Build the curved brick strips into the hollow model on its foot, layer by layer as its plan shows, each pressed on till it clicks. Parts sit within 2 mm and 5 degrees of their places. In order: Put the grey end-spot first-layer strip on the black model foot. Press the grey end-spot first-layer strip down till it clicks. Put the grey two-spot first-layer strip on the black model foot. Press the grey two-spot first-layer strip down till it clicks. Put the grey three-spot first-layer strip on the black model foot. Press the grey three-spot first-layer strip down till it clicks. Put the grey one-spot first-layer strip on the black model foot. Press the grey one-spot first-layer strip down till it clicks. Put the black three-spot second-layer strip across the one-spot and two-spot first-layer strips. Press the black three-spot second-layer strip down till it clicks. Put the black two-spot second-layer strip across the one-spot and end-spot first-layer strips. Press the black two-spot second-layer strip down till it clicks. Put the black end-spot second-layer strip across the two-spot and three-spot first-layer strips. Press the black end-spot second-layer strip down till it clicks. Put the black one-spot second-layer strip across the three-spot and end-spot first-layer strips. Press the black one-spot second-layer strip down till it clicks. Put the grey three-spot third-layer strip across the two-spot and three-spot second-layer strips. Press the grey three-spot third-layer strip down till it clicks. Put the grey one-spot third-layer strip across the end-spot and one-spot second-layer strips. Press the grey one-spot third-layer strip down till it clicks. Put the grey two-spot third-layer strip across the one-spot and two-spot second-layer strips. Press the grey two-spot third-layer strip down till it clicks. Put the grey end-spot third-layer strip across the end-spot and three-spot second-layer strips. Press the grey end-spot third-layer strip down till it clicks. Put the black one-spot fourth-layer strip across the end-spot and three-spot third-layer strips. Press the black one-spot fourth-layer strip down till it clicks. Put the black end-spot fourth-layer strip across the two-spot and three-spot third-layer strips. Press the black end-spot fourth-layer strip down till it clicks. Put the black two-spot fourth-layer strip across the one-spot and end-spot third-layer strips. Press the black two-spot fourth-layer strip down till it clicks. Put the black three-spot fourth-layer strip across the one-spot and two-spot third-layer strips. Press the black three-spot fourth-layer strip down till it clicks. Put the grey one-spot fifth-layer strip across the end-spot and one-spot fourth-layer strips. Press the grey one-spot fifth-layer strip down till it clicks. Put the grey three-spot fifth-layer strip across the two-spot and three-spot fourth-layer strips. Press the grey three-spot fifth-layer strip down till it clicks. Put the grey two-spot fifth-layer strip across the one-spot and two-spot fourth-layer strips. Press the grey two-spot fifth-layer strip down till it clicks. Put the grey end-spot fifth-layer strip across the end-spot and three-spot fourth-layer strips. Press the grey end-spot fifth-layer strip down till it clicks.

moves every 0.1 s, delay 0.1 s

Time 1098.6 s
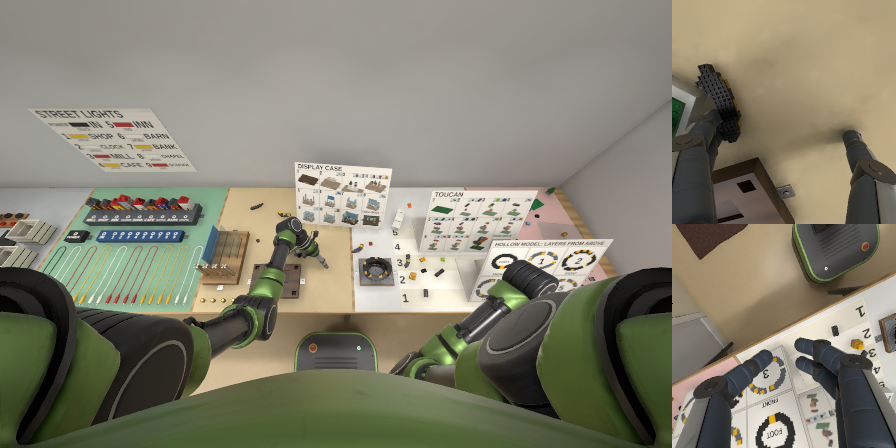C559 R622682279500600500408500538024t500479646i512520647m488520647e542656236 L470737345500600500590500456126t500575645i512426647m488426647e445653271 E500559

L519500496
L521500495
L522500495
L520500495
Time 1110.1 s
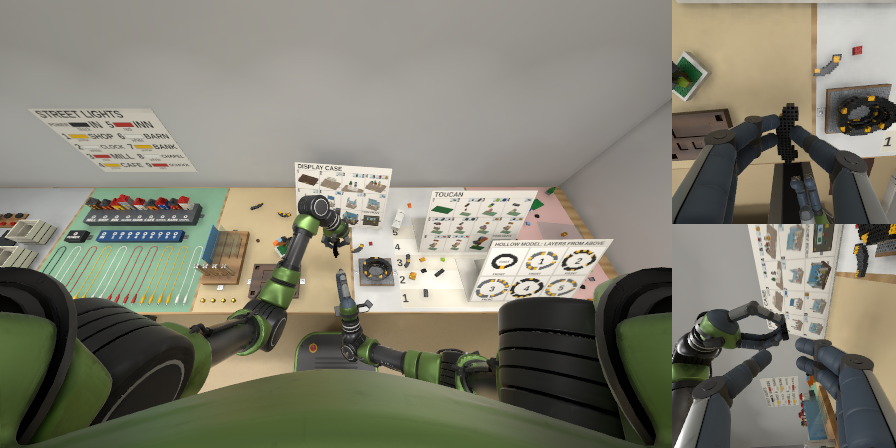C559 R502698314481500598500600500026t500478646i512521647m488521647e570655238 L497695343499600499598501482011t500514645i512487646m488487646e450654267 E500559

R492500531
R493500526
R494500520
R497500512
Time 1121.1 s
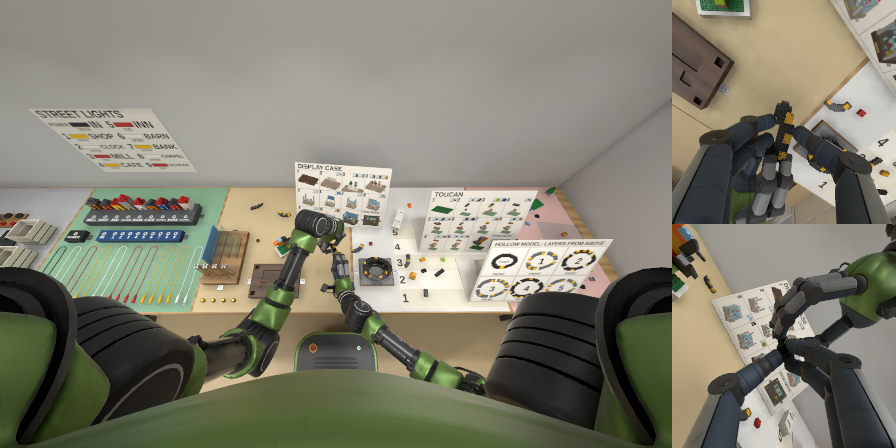C559 R498699332482493598538407500000t500492645i512510646m488507646e574652225 L494695342499600498582502556018t500518645i512484647m488482646e446656255 E500559

Lt500501500i500501500m500504500
Lt500501500m500504501
Lt500497499i500503499m500501500
Lt500493498i500505498m500501499
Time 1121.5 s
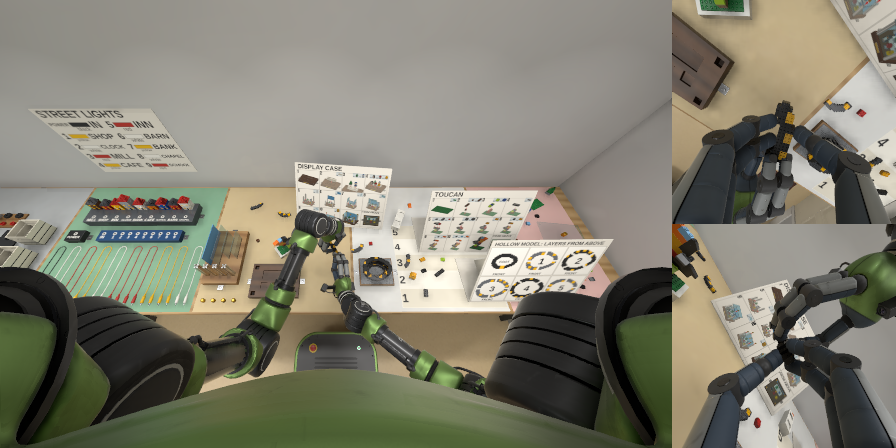C559 R498699332482493598538407500000t500492645i512510646m488507646e574652225 L494695342499600498582502556017t500519646i512484647m488485647e446656255 E500559

hold
Lm500502498
Lm500503499
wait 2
Rt500504498i500495498m500498499
Rt500501500i500499500m500499500
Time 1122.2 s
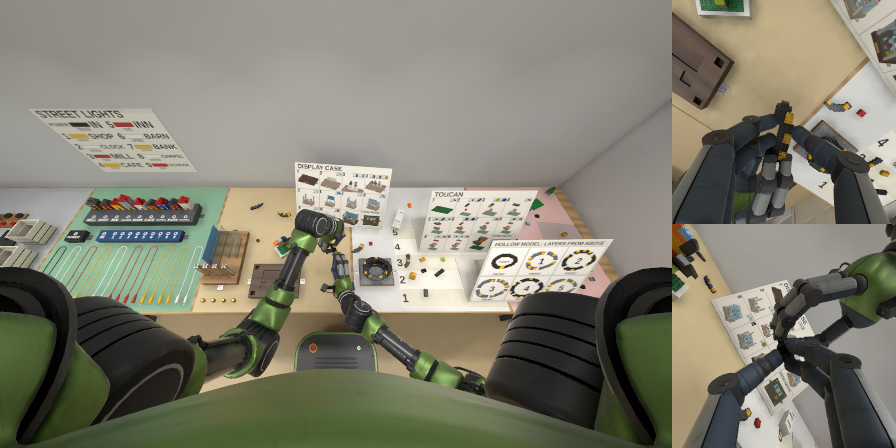C559 R498699332482493598538407500000t500492645i512511646m488507646e574652225 L494695342499600498582502557015t500516645i512485647m488485646e446656255 E500559

Rt500498500i500502500m500502500
Rt500497500i500503500m500503500
Rt500496500i500504500m500504500
Rt500491500i500508500m500510500
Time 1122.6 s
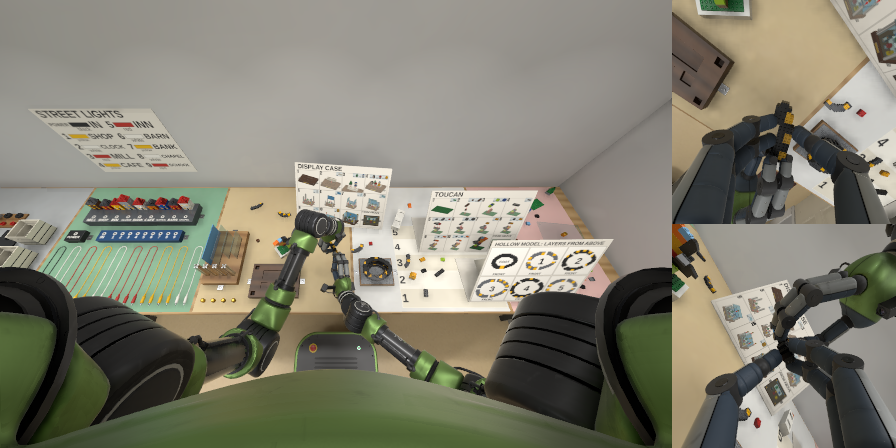C559 R498699332482493598538407500004t500489645i512513646m488509646e574652225 L494696342499600498582502556015t500516645i512485647m488485646e446656255 E500559

hold
Ri500503500
Rt500497500
hold
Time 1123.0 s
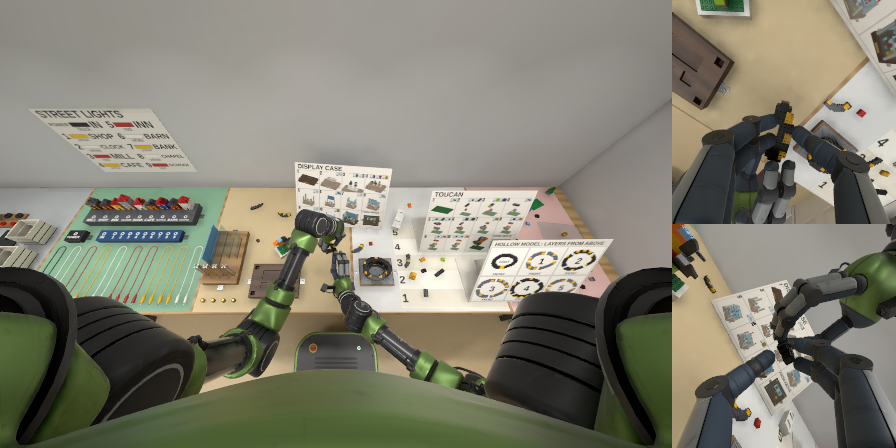C559 R498699332482493598538407500020t500481645i512519646m488518646e574652225 L494695342499600498582502556015t500516645i512485647m488485646e446656255 E500559

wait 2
R500500496
R501500492
R502500484
R504501475
R506502466
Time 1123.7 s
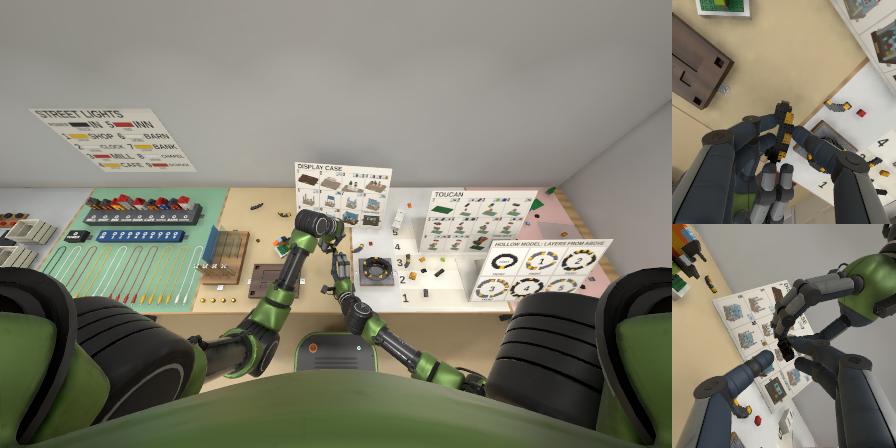C559 R498699330482493598538407500021t500480645i512519646m488518646e576652225 L494696342499600498582502556015t500516645i512485647m488485646e447656255 E500559

R507503459
R507503460
R506502466
R505500476
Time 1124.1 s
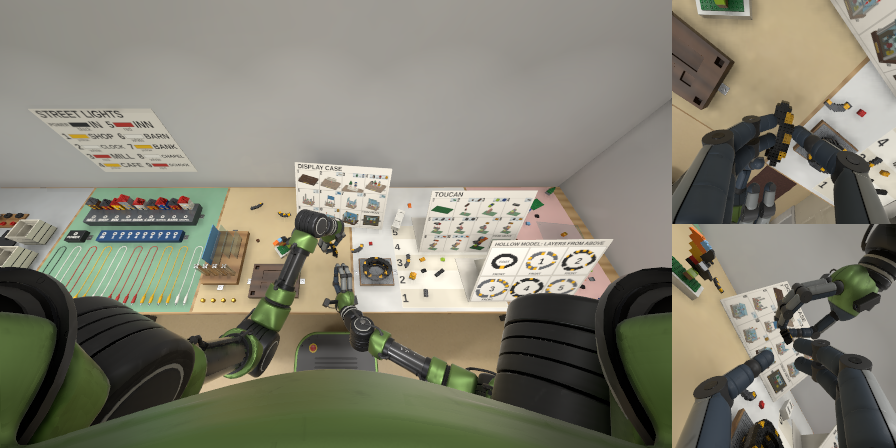C559 R500700318482493598538407500021t500480645i512519646m488518646e585650226 L494696342499600498583502556015t500516645i512485647m488485646e446656255 E500559

hold
hold
hold
hold
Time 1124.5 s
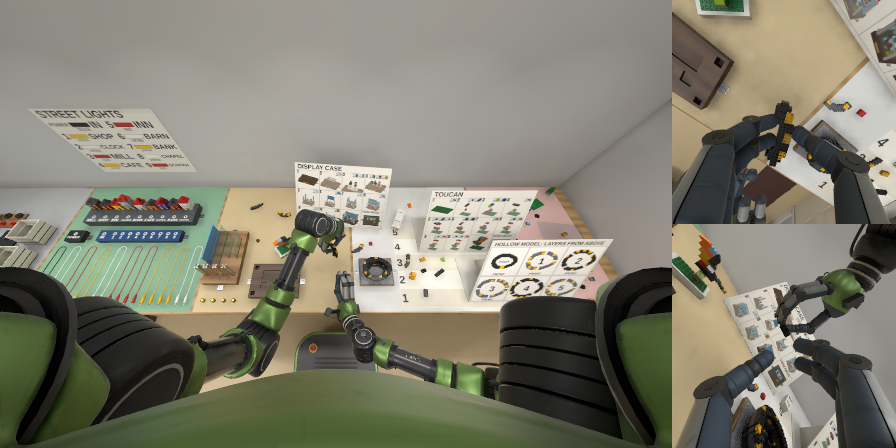C559 R501700312482493598538407500021t500480645i512519646m488518646e589648229 L494696342499600498582502556015t500516645i512485647m488485646e446656255 E500559

R504494508504502494500 L500505499500507500500
R511487519507504487500 L501510498500515500500
R519478533510507477500 L503518497500526500500
R527473543510509469500 L504524496500534499500
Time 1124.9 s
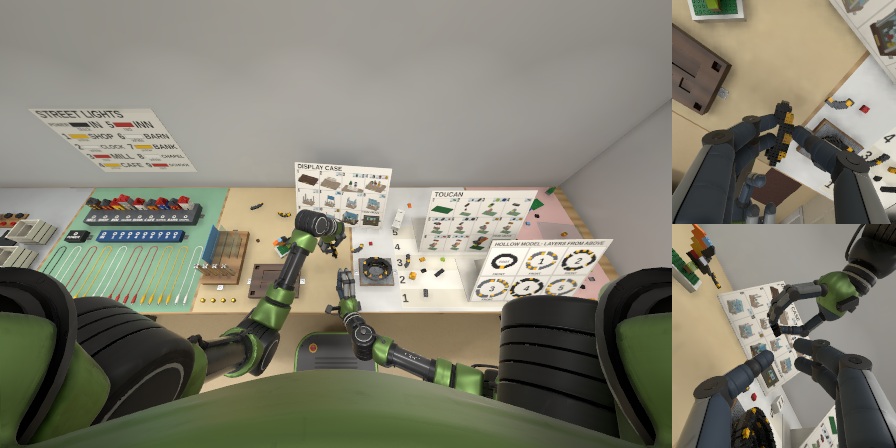C559 R504698316484490598530405495021t500480645i512519646m488518646e588648228 L494698342498600498587502548015t500516645i512485647m488485646e446656255 E500559

R535470551508511462500 L504529496500541499500
R544471555505512457500 L505532496500546499500
R553475554500512455500 L505533496500548499500
R561481550494512454500 L506534495500549499500
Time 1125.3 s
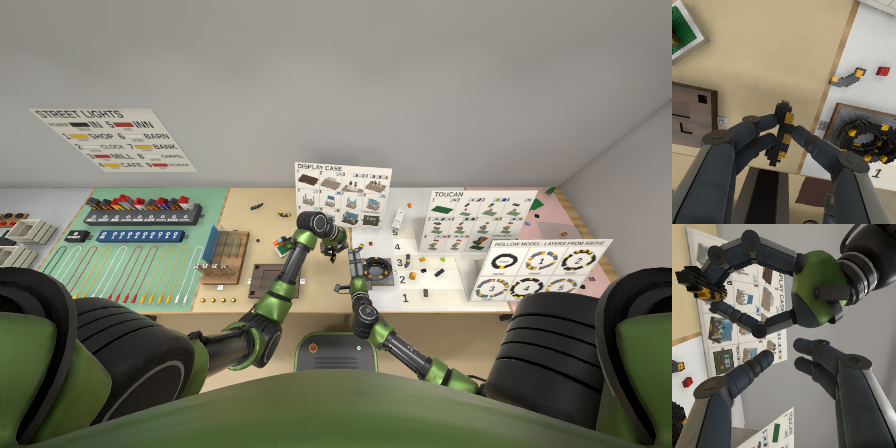C559 R516689333489487599487402485021t500480645i512519646m488518646e580650221 L496707341498600499600502504015t500516645i512485647m488485646e448656259 E500559

R568486543488511456500 L505534496500549499500
R573490535483511459500 L505534496500549499500
R577495526479510463500 L504534496500549499500
R579498518476509466500 L503533497500548499500
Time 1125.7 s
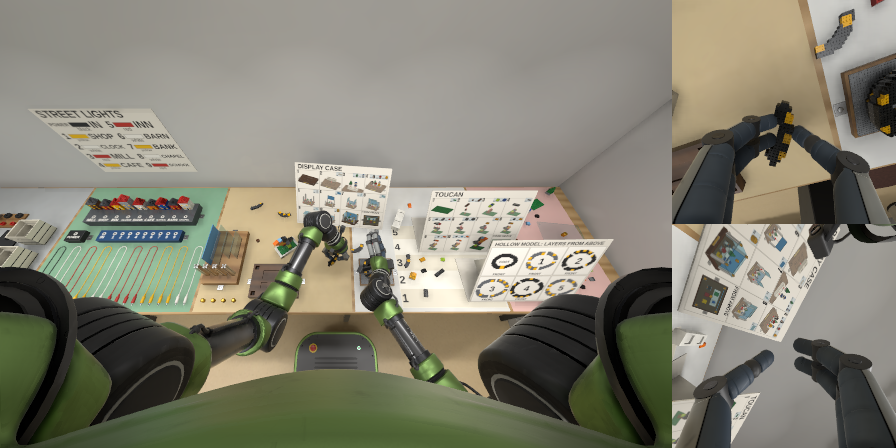C559 R538685347498503600441419501021t500480645i512519646m488518646e568651216 L497719339498600500587502451015t500516645i512485647m488485646e451654267 E500559

R581501508473508470500 L502530497500544500500
R582502499470508474500 L501526498500538500500
R581504489468507478500 L501520498500529500500
R579504480467505481500 L501514499500521500500
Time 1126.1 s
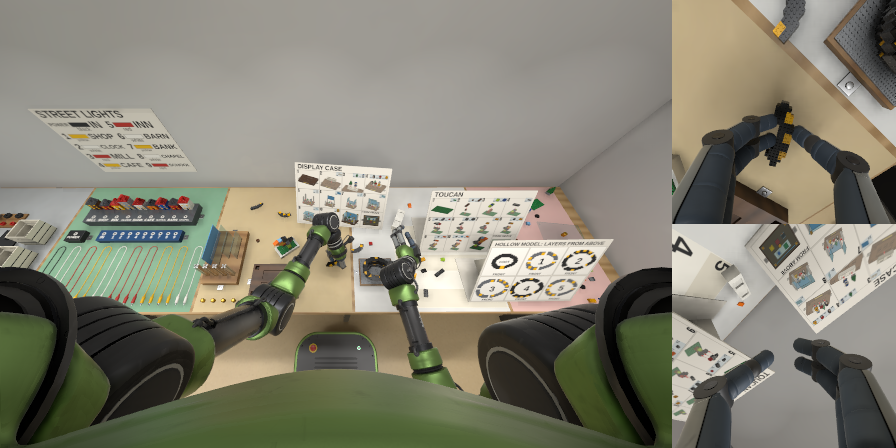C559 R564686349511531594419447527021t500480645i512519646m488518646e558653216 L498729339499600501554502416015t500516645i512485647m488485646e455651276 E500559

R576504471466504485500 L500508499500512500500
R572503463465503488500
R568502455465502492500
R563500448465501496500
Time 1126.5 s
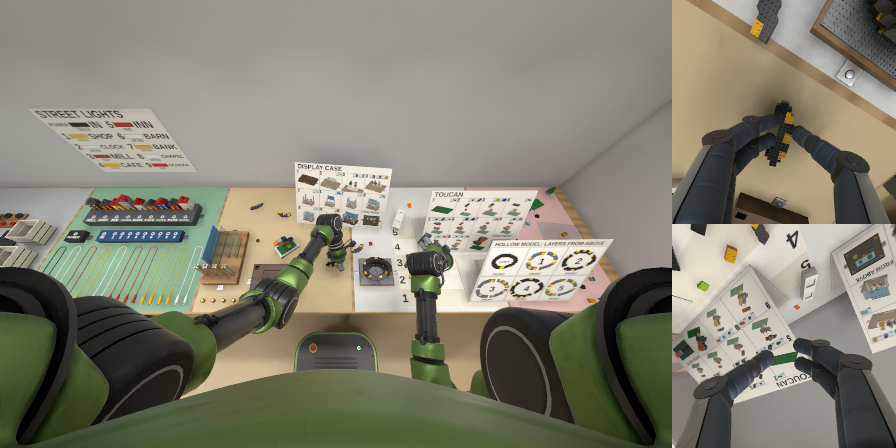C559 R589688340522562576414476545021t500480645i512519646m488518646e549654220 L498732339499600501541501409015t500516645i512485647m488485646e458649279 E500559

R557499441466499499500
R551497436466498501500
R544494432467497504500
R539492429468496506500
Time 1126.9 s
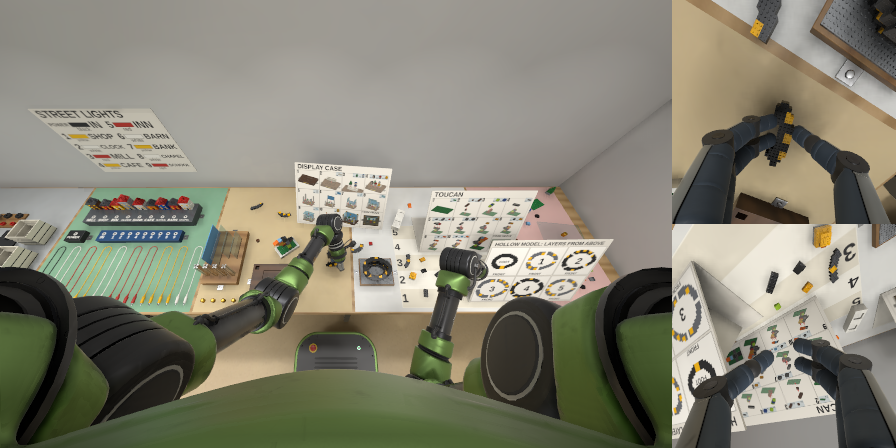C559 R608688321522585548413495549021t500480645i512519646m488518646e544655225 L498732339499600501541501409015t500516645i512485647m488485646e458649279 E500559

R532489426470495509500
R526487425472494511500
R519486430476494511500
R513486439480494510500
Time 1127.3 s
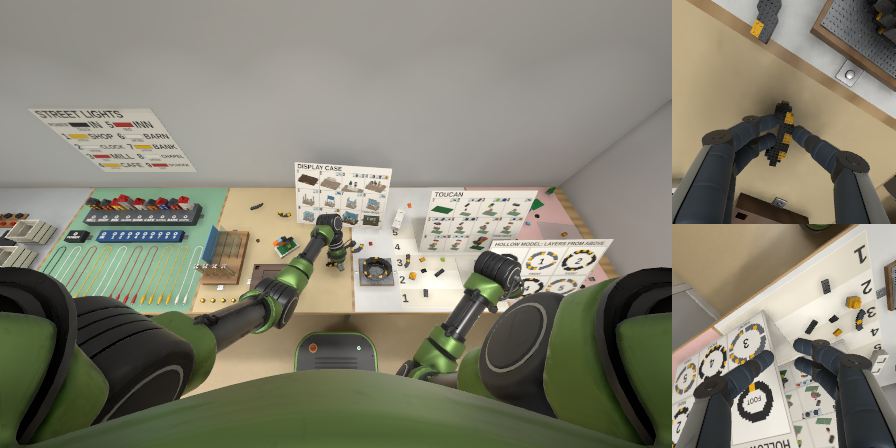C559 R618686296510598518410501544021t500480645i512519646m488518646e542656231 L498732339499600501541501409015t500516645i512485647m488485646e458649279 E500559

R508488453485495508500
R504490465489496506500
R502494479493497504500
hold
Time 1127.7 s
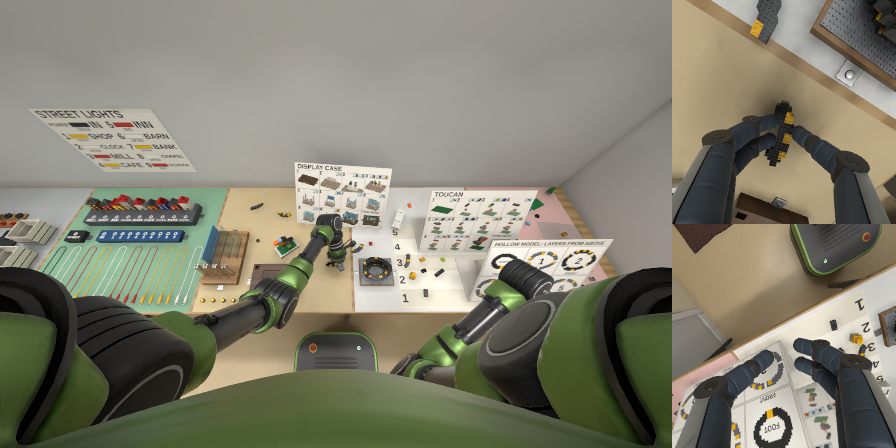C559 R621682281500600502408499539021t500480645i512519646m488518646e542656235 L498732339499600501541501409015t500516645i512485647m488485646e458649279 E500559

hold
hold
hold
L499504499
L499508499
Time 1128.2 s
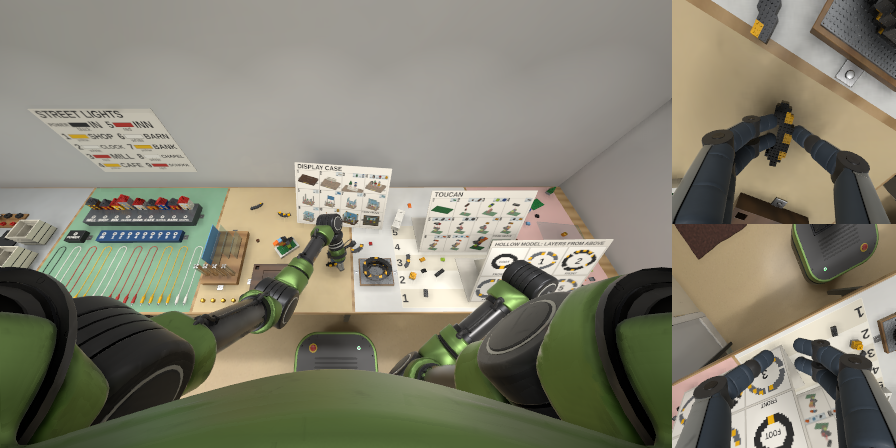C559 R621682279499600500407499538021t500480645i512519646m488518646e542656236 L498732339499600501541501409015t500516645i512485647m488485646e458649279 E500559

L499510499
L500509500
L500508500
L500506500
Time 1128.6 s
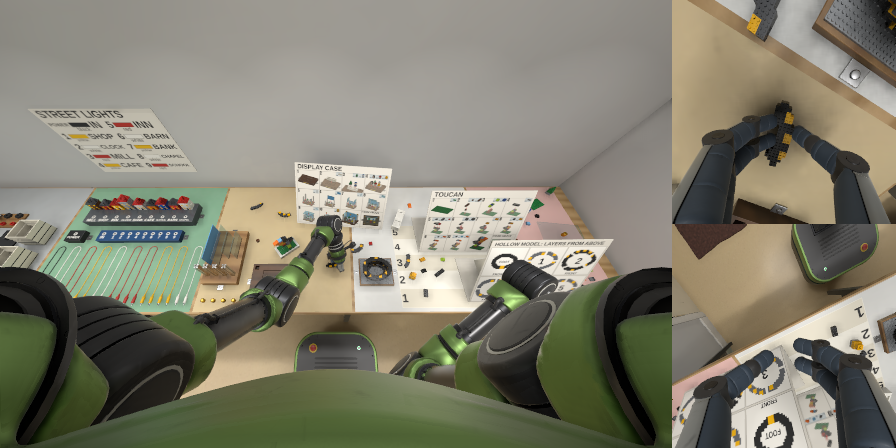C559 R621682279499600500407499538021t500480645i512519646m488518646e542656236 L498735339499600501541501409015t500516645i512485647m488485646e458648280 E500559

L499504499
hold
hold
hold
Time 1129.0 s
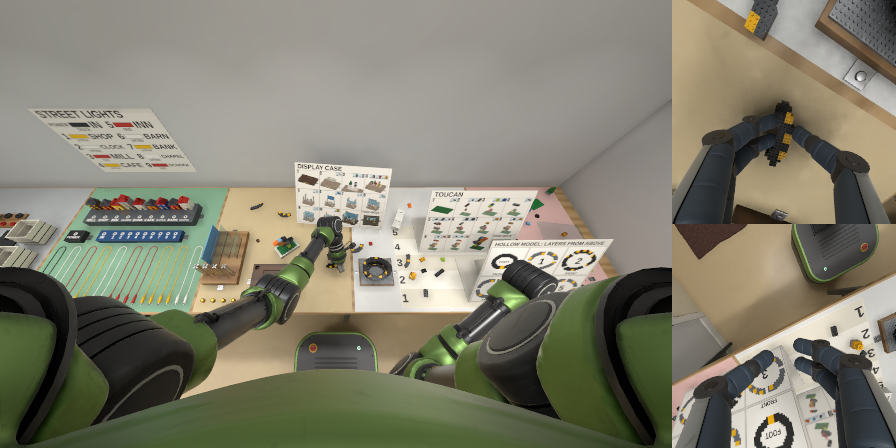C559 R621682279499600500407499538021t500480645i512519646m488518646e542656236 L498737339499600501541501409015t500516645i512485647m488485646e459648281 E500559

Lt500498499i500502499m500502499
Lt500501500i500501500m500501500
Lt500502500i500499500m500498500
Lt500503500i500497500m500497500
Lt500504500i500496500m500495500
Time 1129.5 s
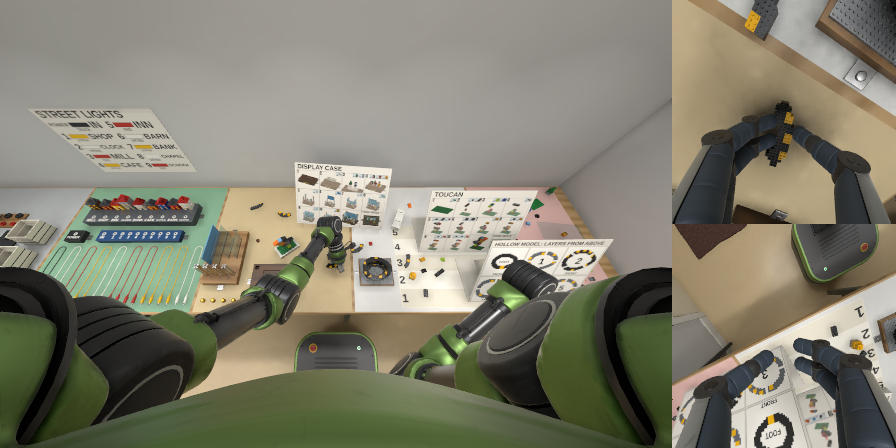C559 R621682279499600500407499538021t500480645i512519646m488518646e542656236 L498737339499600501541501409016t500517645i512484647m488484646e458648281 E500559

Lt500506500i500493500m500495500
Lt500506500i500495500m500496500
Lt500505500m500497500
Lt500504500
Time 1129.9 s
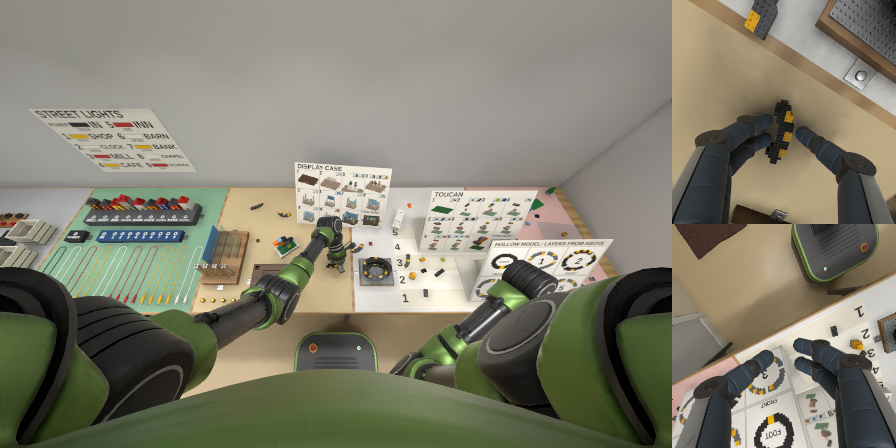C559 R621682279499600500407499538021t500480645i512519646m488518646e542656236 L498737339499600501541501409026t500522645i512479647m488479646e459648281 E500559

hold
L499499499t500502501
Lt500501500i500501500
L499498499t500496499i500503499m500503499
L500496499
L500492499t500496499i500503499
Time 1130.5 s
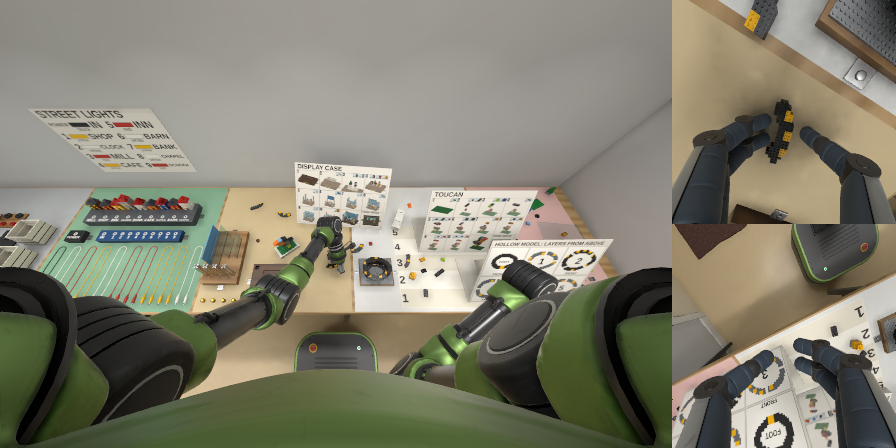C559 R621682279499600500407499538021t500480645i512519646m488518646e542656236 L498736339499600501541501409030t500526645i512478647m488478646e458648281 E500559

L500487499t500500501i500498501m500498501
L498482498500503500500i500497501
L495478498500508500500
L494480498500510500500
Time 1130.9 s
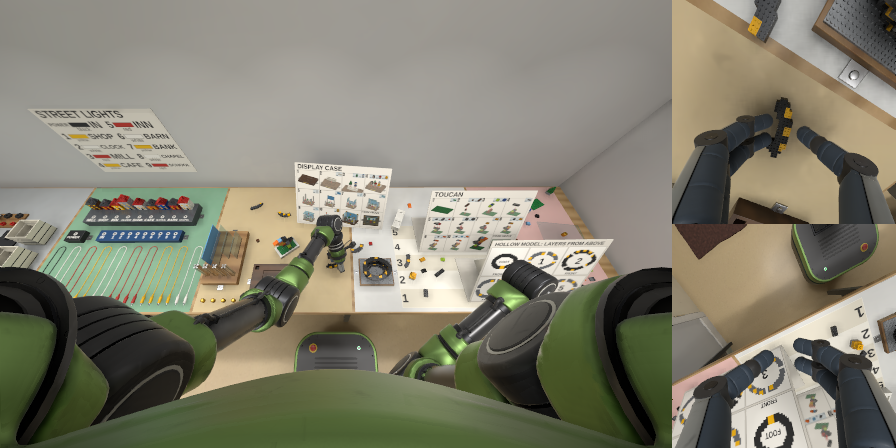C559 R621682279499600500407499538021t500480645i512519646m488518646e542656236 L498733339499600501541502409027t500523645i512479647m488479646e458648280 E500559

L495487498
hold
hold
hold
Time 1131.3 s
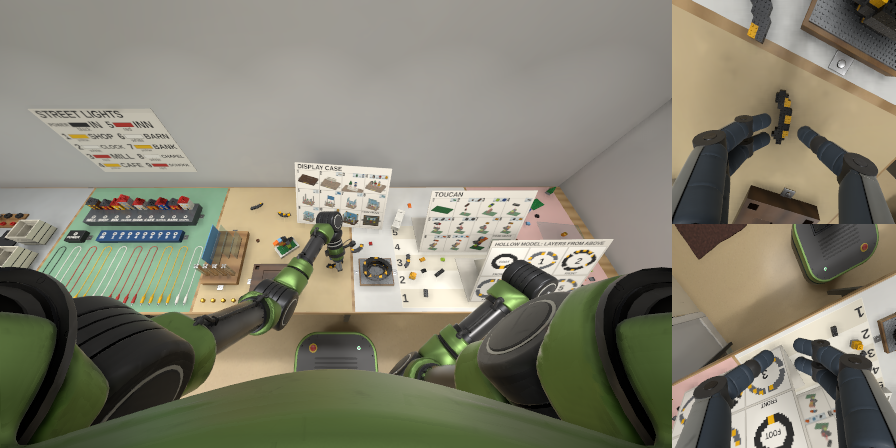C559 R621682279499600500407499538021t500480645i512519646m488518646e542656236 L497728338499600501533502406029t500524646i512478647m488478647e457649278 E500559

L500499500500499500500t500499500i500501500m500501500
L500499500500498500500
hold
hold
hold
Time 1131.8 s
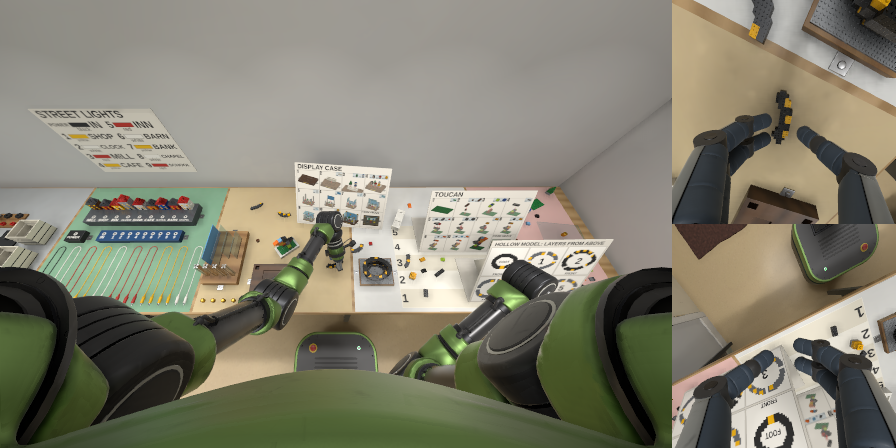C559 R621682279499600500407499538021t500480645i512519646m488518646e542656236 L497728339499600501534501406027t500523646i512478647m488479647e457649279 E500559

L499507499501500500500
L499514499
L500520499
L500520499
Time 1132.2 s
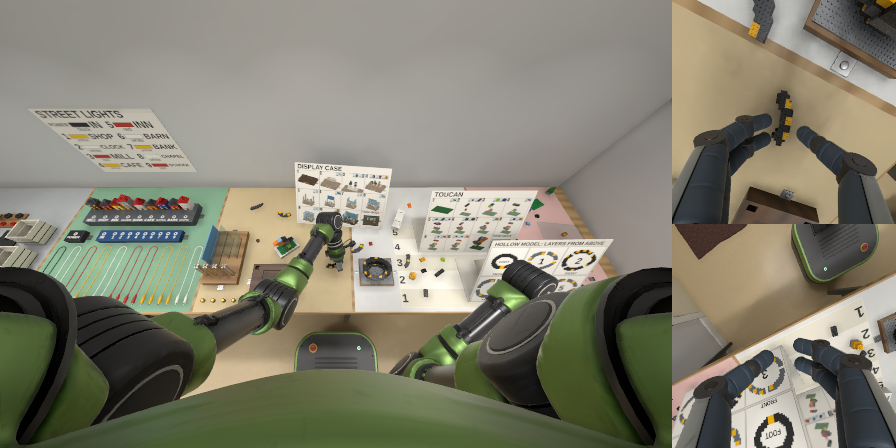C559 R621682279499600500407499538021t500480645i512519646m488518646e542656236 L497730339499600502534502406027t500523646i512478647m488479647e457649279 E500559

L500516499501500499500
L499512499
hold
hold
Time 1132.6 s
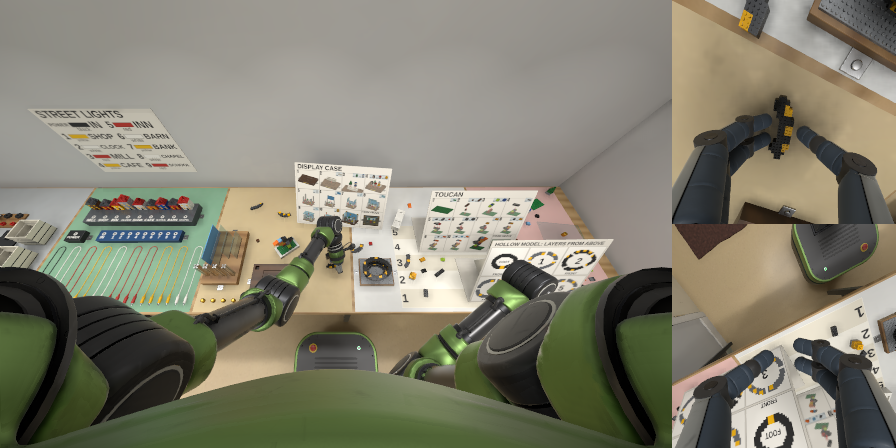C559 R621682279499600500407499538021t500480645i512519646m488518646e542656236 L497736339499600502534502406027t500523646i512478647m488479647e458648280 E500559

hold
hold
Lt500496500i500505500m500504500
Lt500495500m500505500
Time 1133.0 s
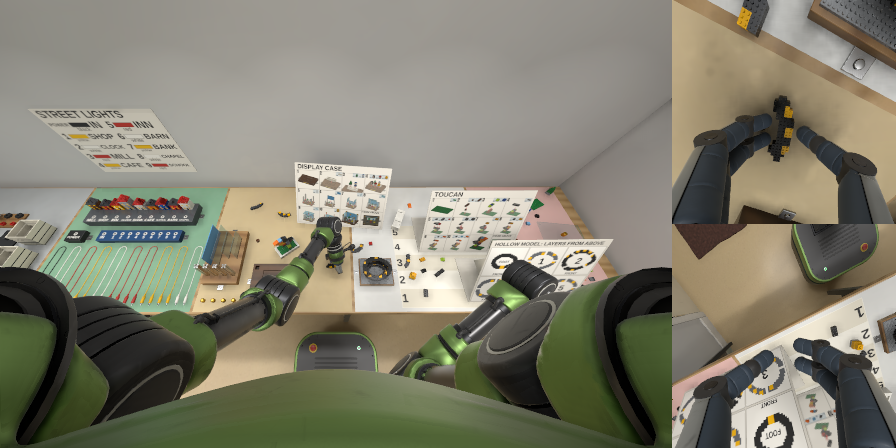C559 R621682279499600500407499538021t500480645i512519646m488518646e542656236 L497736339500600502534502406027t500522645i512479647m488479647e458648281 E500559

Li500506500m500505500
Lt500495500i500506500m500505500
Lt500495500i500506500m500505500
Lt500495500i500506500m500505500
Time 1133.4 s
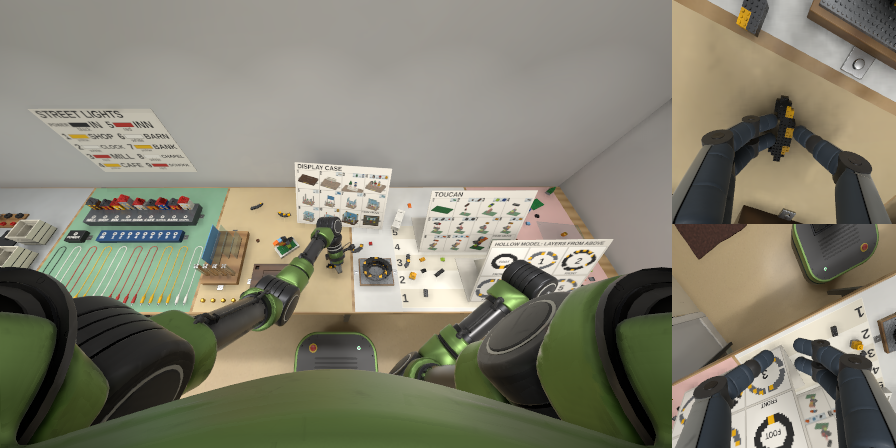C559 R621682279499600500407499538021t500480645i512519646m488518646e542656236 L497736339500600502534502406017t500518646i512485647m488484647e458648281 E500559

Lt500499499i500502499m500501499
Lt500495498i500504498m500503499
Lt500494498
L499503499m500503499
L499505499
hold
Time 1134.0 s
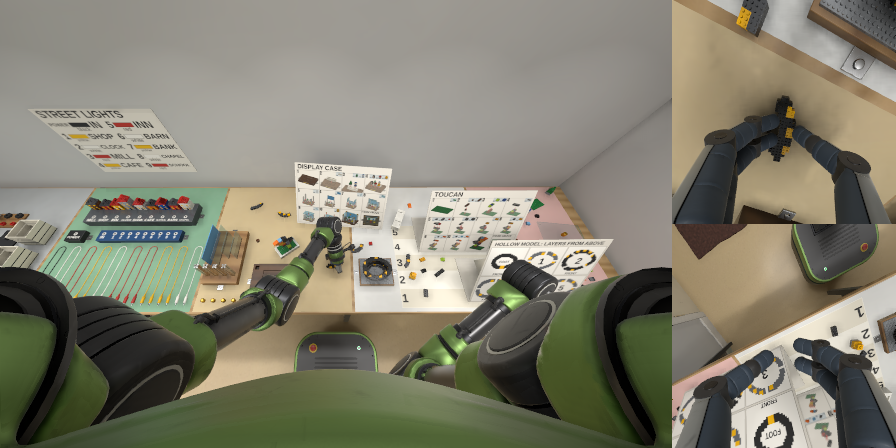C559 R621682279499600500407499538021t500480645i512519646m488518646e542656236 L497737339500600502534502406014t500517645i512486647m488486647e458648281 E500559

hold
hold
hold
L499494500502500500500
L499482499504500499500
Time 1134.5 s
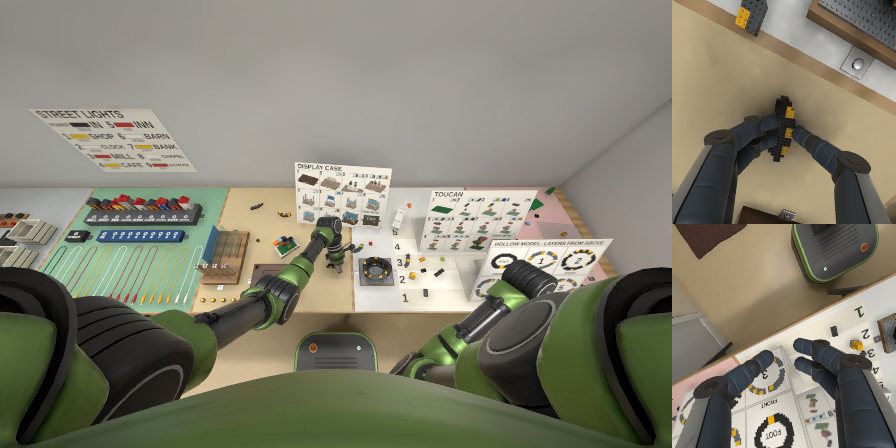C559 R621682280499600500407499538021t500480645i512519646m488518646e542656236 L497737339500600502534502406014t500517645i512486647m488486647e458648282 E500559

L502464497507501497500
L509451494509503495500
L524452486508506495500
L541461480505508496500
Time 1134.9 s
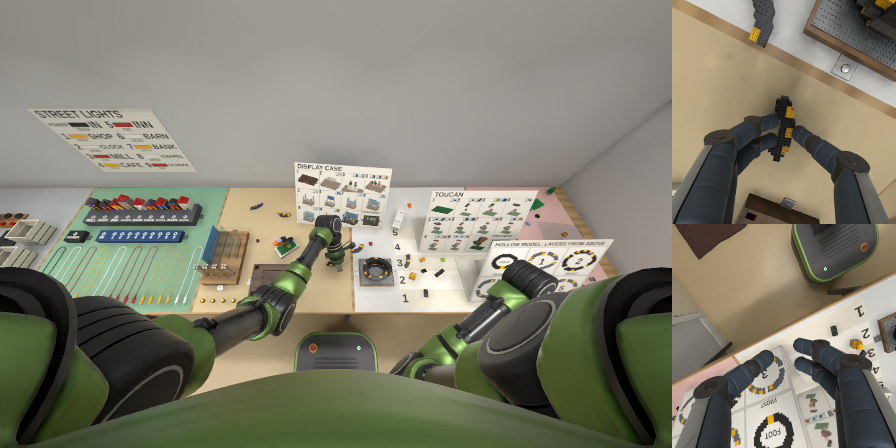C559 R621682279499600500407499538021t500480645i512519646m488518646e542656235 L498728338502600508534507406012t500516645i512487647m488487646e455651273 E500559

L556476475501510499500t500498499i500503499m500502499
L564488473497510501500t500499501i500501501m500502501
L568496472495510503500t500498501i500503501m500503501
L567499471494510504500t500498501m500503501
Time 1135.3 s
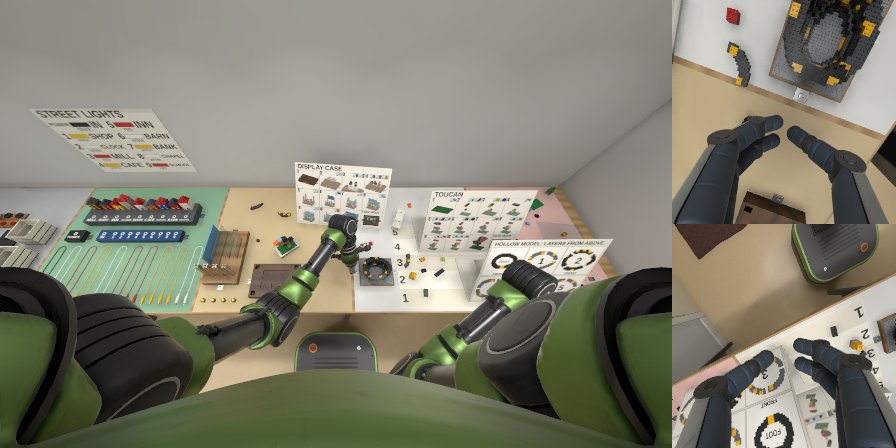C559 R621682280499600500407499538021t500480645i512519646m488518646e542656236 L514718332506599511524509403005t500512644i512491646m488489646e459652271 E500559

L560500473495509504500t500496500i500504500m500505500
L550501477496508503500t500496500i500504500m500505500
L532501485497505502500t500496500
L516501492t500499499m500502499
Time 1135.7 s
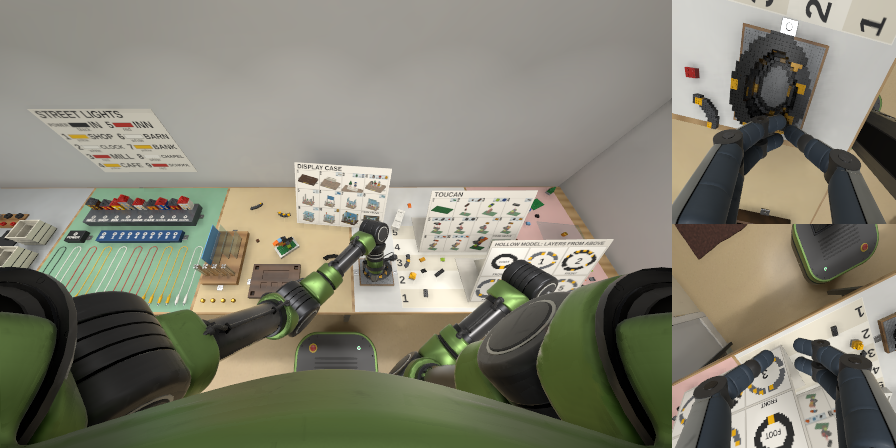C559 R621682279499600500407499538021t500480645i512519646m488518646e542656236 L534718323501600505514505401000t500508645i512494647m488494647e472646276 E500559

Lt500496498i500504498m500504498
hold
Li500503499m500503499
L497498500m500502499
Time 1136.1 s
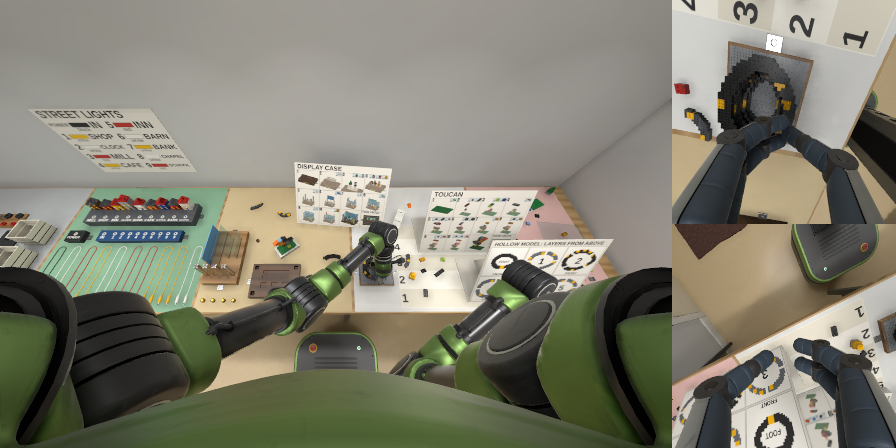C559 R621682279499600500407499538021t500480645i512519646m488518646e542656236 L538719321500600503511503401000t500506644i512496646m488496646e475644278 E500559

L491493504502501498500t500503500i500497500m500496500
L481489510504501496500t500510501i500489500m500489501
L466490519508503493500t500514501i500485500m500485501
L453495526510504491500i500487501
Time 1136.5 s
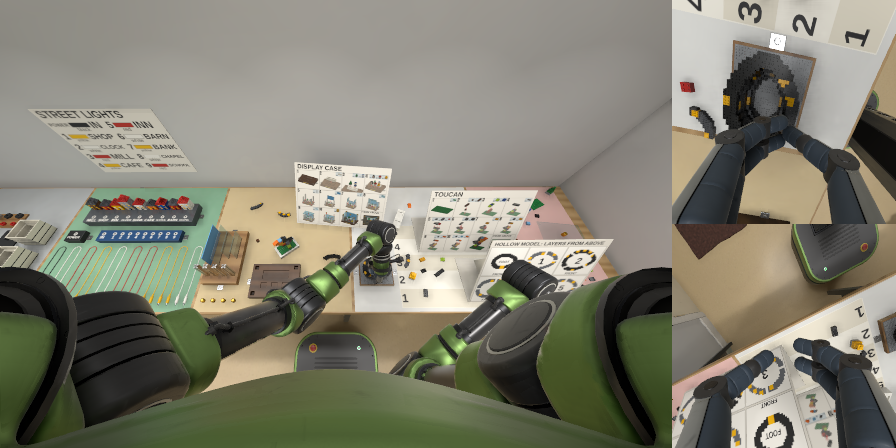C559 R621682279499600500407499538021t500480645i512519646m488518646e542656236 L536717323502600505511504401000t500509644i512494646m488493646e473645277 E500559

L443500532512505491500
L439502536513505493500
L437503537512505496500
L437506538510505500500
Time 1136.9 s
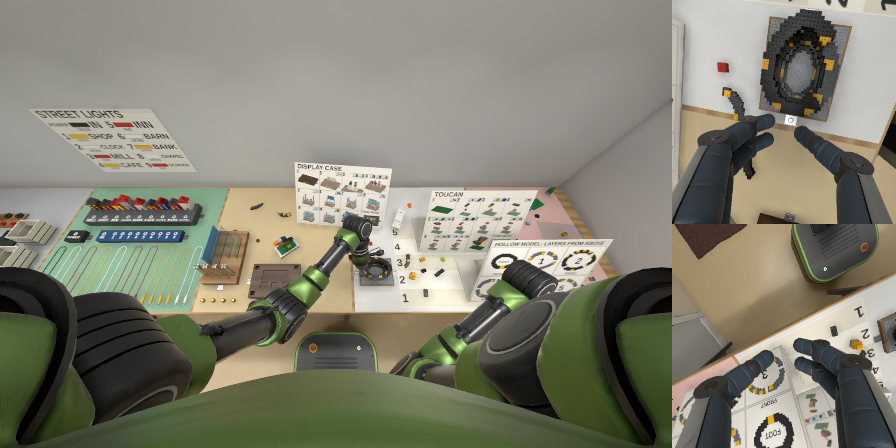C559 R621682279499600500407499538021t500480645i512519646m488518646e542656236 L520716333513598516507515401021t500520645i512482647m488481647e461651271 E500559

L440514537505505504500
L447523533499505507500
L463529524491504510500
L479528515485503511500
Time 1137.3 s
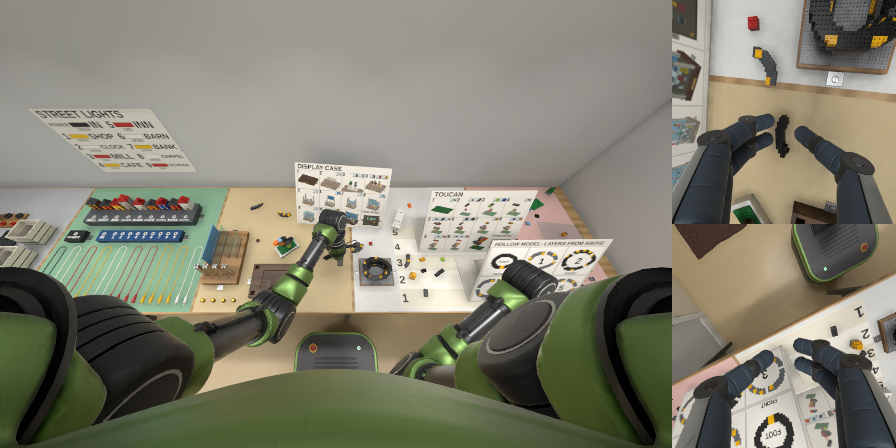C559 R621682279499600500407499538021t500480645i512519646m488518646e542656236 L501720346513597522501523403022t500520645i512481647m488481647e456651273 E500559

L492519507483502510500
L497509502486501508500
hold
L499499499496500502500
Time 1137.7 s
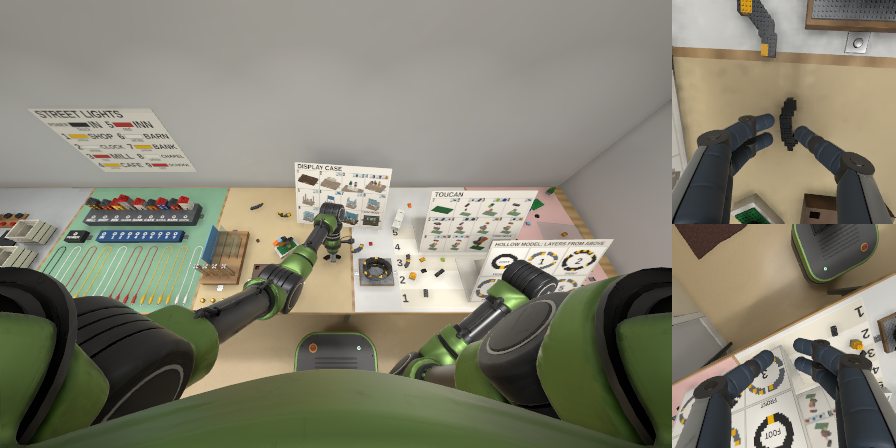C559 R621682279499600500407499538021t500480645i512519646m488518646e542656235 L495728349502600506496506400022t500520645i512481647m488481647e461644288 E500559

L499499499
L499499499
hold
hold
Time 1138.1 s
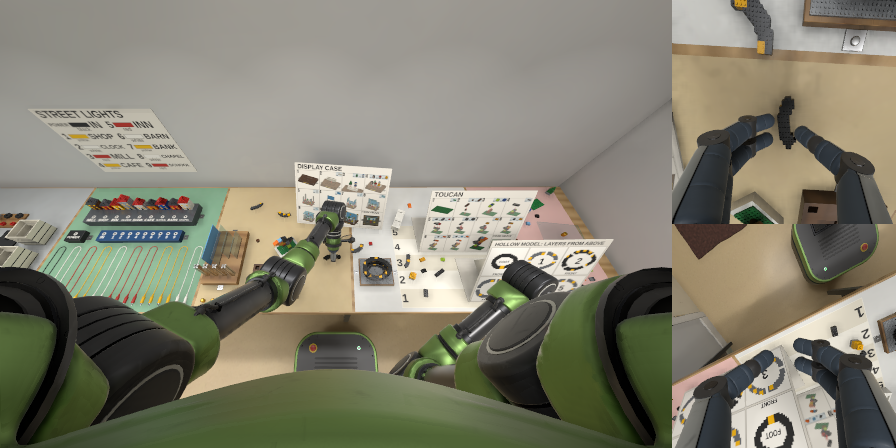C559 R621682279499600500407499538021t500480645i512519646m488518646e542656236 L495728349500600502496502400022t500520645i512481647m488481647e463642291 E500559

L499505499
L499512499
L499518499500499501500
L499519500
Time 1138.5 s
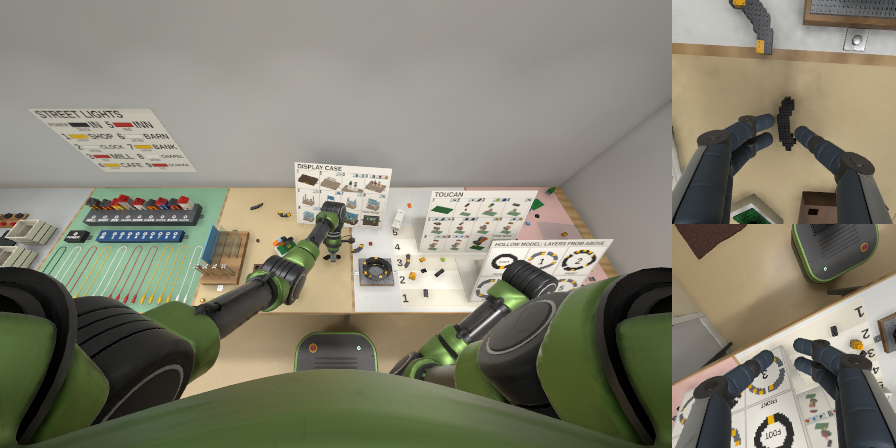C559 R621682279499600500407499538021t500480645i512519646m488518646e542656236 L495730349500600502496502400022t500520645i512481647m488481647e463641292 E500559

L499517499
L499513499
L499508499
hold
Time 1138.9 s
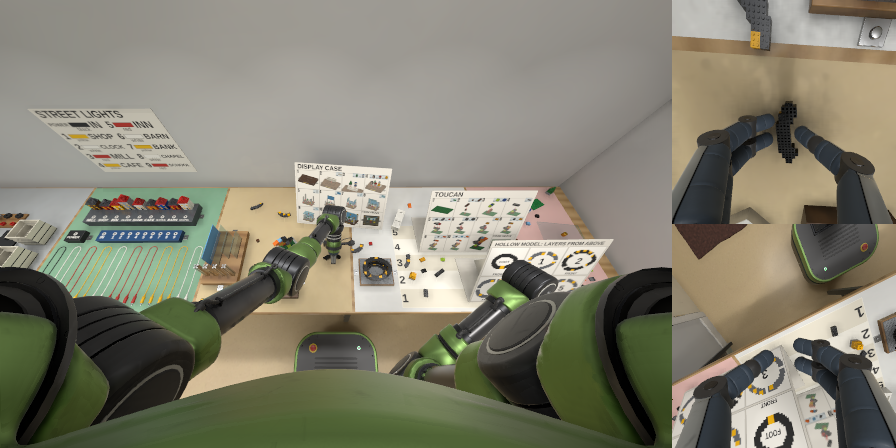C559 R621682279499600500407499538021t500480645i512519646m488518646e542656236 L495736349499600502497502400022t500520645i512481647m488481647e465638296 E500559

L499501499
hold
hold
Lt500499501i500502500m500502500
Lt500496501i500505500m500505500
